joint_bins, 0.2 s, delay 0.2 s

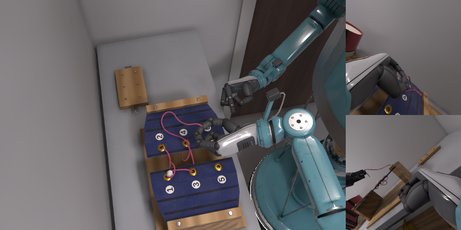R joints -23 27 -18 99 7 28 96, 351 -157 813, 45 89 0, 89 -45 1, 0, tips 21 44 80, 18 47 124, 6 44 74. L joints 58 20 -90 115 157 82 -17, 498 -45 968, 59 -74 -32, -78 -62 0, 0, tips 18 -39 107, 19 -50 108, 7 -45 63. Torso joints 303. Base. Camera 636 326 1674, -11 -51 -85, -97 25 -3

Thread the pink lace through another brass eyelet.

128 128 128 128 128 128 128 0 128 128 128 128 128 128 128 128 128 128 129 128 129 127 128 128 0 128 128 128 128 128 128 128 128 128 128 128 128 128
